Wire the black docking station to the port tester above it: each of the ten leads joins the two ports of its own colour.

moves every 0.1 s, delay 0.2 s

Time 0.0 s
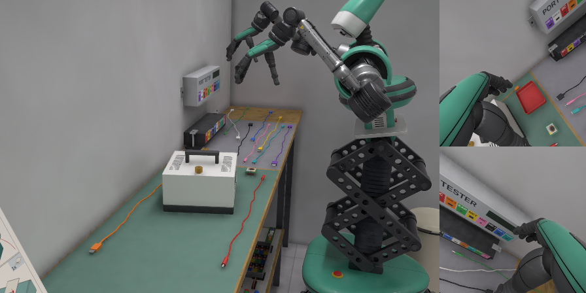C518 R523556729500600500405500531096t515488623i521606624m504606625r487607622l472604602e595543782 L529558605500600499595500468096t515512623i521394624m504394625r487393622l472396602e606566567

hold
Rm500498500
Ri498500500m500481499r500489501l500498501
Ri496500500m500456485r500458494l502476507
Ri495500500m502444462r502436467l506446496
Ri496500500m502457456r503447447l507438468
Rm502480467r502474452l504460454
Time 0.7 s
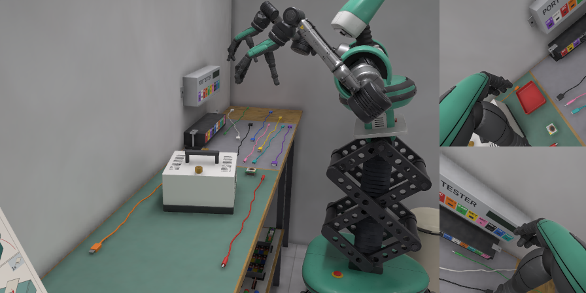C518 R523556729500600500405500531081t515488623i518606624m504563611r488565615l474580609e595543782 L529558605500600499595500468096t515512623i521394624m504394625r487393622l472396602e606566567

Rl502486464
Rm500498493l501500485
Ri500497501m500500495r500501497l501500493 Lm500501500r500501500
R503500499t500506501i500489501 L501500503t500494501i500506501m500506500r500506500l500504502
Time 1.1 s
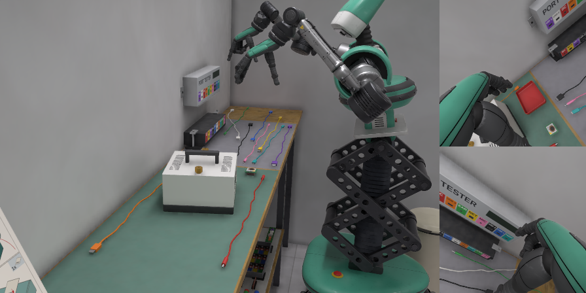C518 R523556729500600500405500531071t515488623i515605624m506543578r490539568l478538564e595543782 L529558605500600499595500468096t515512623i521394624m504394625r487393622l472396602e606566567

R507500498t500511502i500484500 L503500508t500489501i500511501m500512500r500512500l500509504
R516499495t500512501i500486496e505496506 L506499519t500489501i500512501m500512500r500512500
R525499493t500511500i500488489e510488510 L510499530t500487500i500512500m500512500r500512500
R531499491t500510494i501488484e513482511 L513499540t500494500i500503500m500502500r500506500l501505503
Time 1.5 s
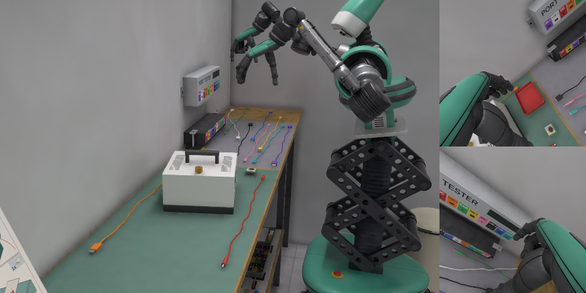C518 R526556728500600500405500531054t515497625i516589624m506544574r490540566l479539560e596542783 L530558609500600500595500468083t515502624i521405626m504404625r488404622l472403606e605566567

R532500491t500511487i501489487e513482510 L515499546t500489501i500505500m500503500r500506500l501506503
R527500492t501512483i501490492e512484507 L515499546t500497500i500502500m500503500r500502500l501508503
R518501494t501510487i501491498e507489503 L514500542t500496500i500504500m500505500r500504500
R509499497t501511493i500495500e504493501 L510500533i500504500m500505500r500503500
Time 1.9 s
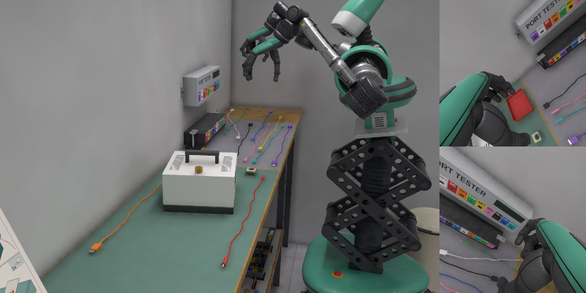C518 R538556725499600500405499531032t516512614i517575608m506544574r490540566l479539559e601535787 L536558626500600499595500468066t515492625i521411626m504409625r488412622l473410609e602562568

Rt501510497i501495500 L506500522t500493500i500505500m500502500
Rt501511499i501495500 L503499511t501479498i500511500m500505500
Rt499500499i500497499 L502499504t500496500i500502500m500502500
Rt500504498i501492497m500500497r500500498l500501498 Lt500506500i500498500m500501500
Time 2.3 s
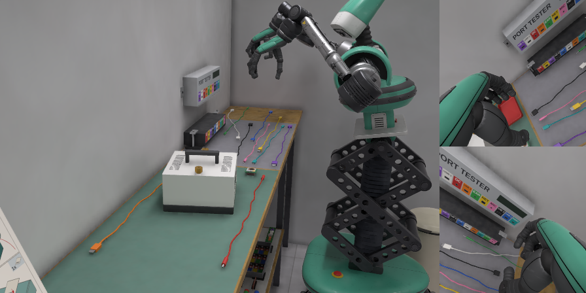C518 R540556724500600500405500531016t517524606i518568608m506544574r490540566l479539559e603534788 L539558637500600499595500468054t515485625i521418626m504414625r488414622l473413610e598558569

Rt500498500i500499500m501500500r500500501l500501500 Li500494500
Rt501502501i500500501m500500501r500500501
R500500500t500502501i499502502
Rt500505498i500495498m500500499r500500499l501500499 B499502500
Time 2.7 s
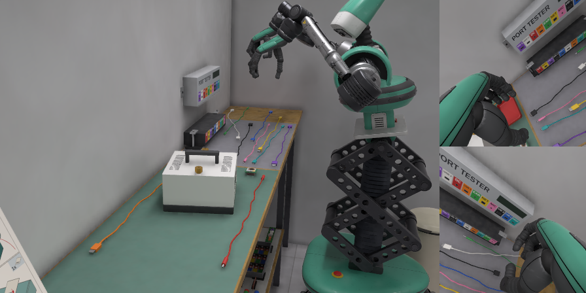C518 R541555724500600500405500531013t517525606i518564607m506543573r490540566l478539559e603534788 L540558637500600500595500468060t515490625i521415626m504415625r488414622l473413610e598558569

Rt500501500i500499500m500500501r500500499l501500500 B497508501
Rt500501500i500501500m500500501r501500500 B495517502
Rm500500501r500500501 B492525504
B490532505
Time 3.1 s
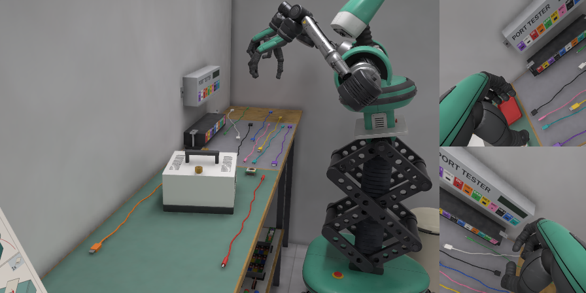C518 R541556721500600500405500531010t517529606i518563607m506543574r490540566l479539559e602534784 L540558634500600499595500468060t515491625i521415626m504415625r488414622l473413610e598558566

B488538506
B486543506
B485546506
B484548507
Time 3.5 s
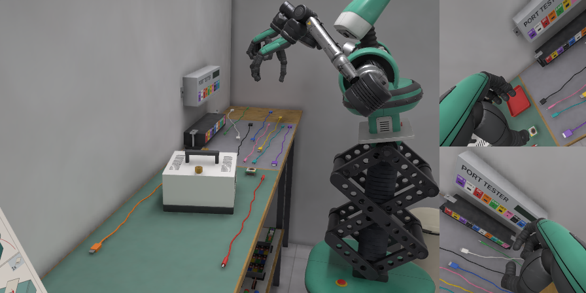C518 R540556702500600500404500529010t517529606i518565608m506543574r490540566l479539559e601534767 L540558616500600499595500470060t515491625i521415626m504415625r488414622l473413610e600558549

B484548507
B485547507
B487543506
B488538505
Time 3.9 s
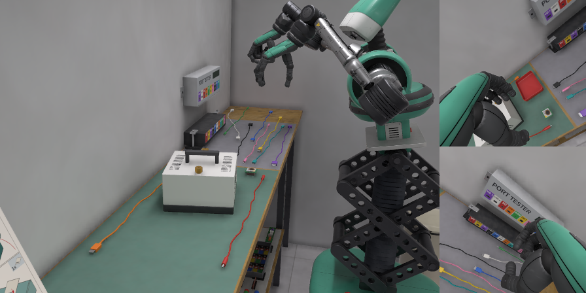C518 R540555678500600500404500527010t517529606i518565608m506543574r490540566l479539559e599534745 L542558592500600500596500472060t515491625i521415626m504415625r488414622l473413610e603558527

B489532504
B491526504
B494518503
B497509502
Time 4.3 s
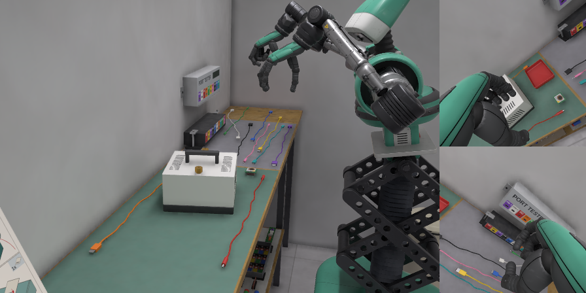C518 R540556662500600501404500526010t517529606i518565608m506543574r490540566l479539559e598534730 L543558575500600500596500473060t515491625i521415626m504415625r488414622l473413610e605558511

hold
hold
hold
hold
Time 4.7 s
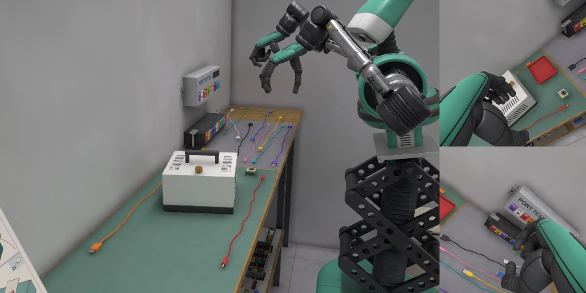C518 R540556660500600500403500526010t517529606i518565608m506543574r490540566l479539559e598534727 L543558573500600500596500473060t515491625i521415626m504415625r488414622l473413610e606558509

hold
hold
hold
hold
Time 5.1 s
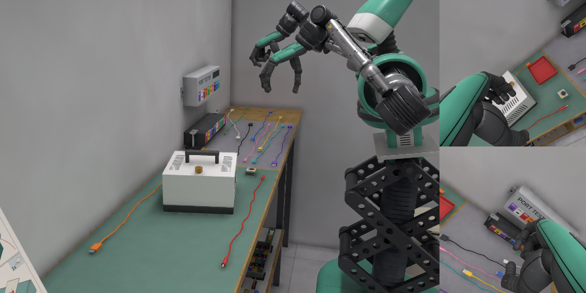C518 R540556659500600500403500526010t517529606i518565608m506543574r490540566l479539559e598534727 L544558573500600500596500474060t515491625i521415626m504415625r488414622l473413610e606558509

hold
hold
R499505503499500500500
R498511509497499501500
R495522518495498501500
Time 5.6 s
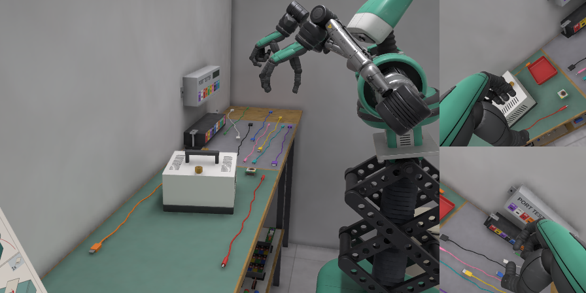C518 R540556660500600500403500526010t517529606i518565608m506543574r490540566l479539559e598534728 L544558573500600500596500474060t515491625i521415626m504415625r488414622l473413610e606558509

R493532525493498502500
R492541530491498502500
R491545533490497502500
R491546534490497502500
